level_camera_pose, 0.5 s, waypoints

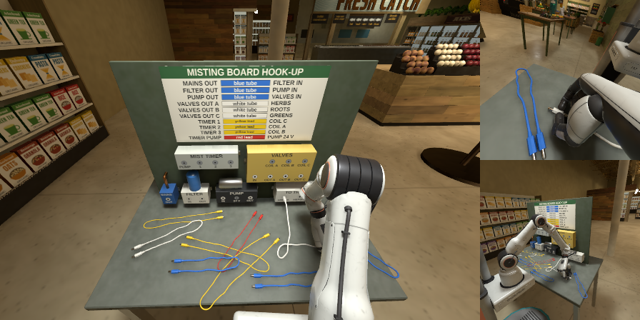R 437 802 402, 39 92 1, 4 -1 -100, 0, tips 24 51 154, 26 79 157, 9 63 91, -15 60 81, -31 59 74. Base. Camera 1584, 0 59 81, 100 0 0
R609701350539592501504499400000t500500500i500500500m500500500r500500500l500500500 B500500500

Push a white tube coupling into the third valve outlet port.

R604682355537592510526499404000t502512494i502488494m499502495r500503497l499501497
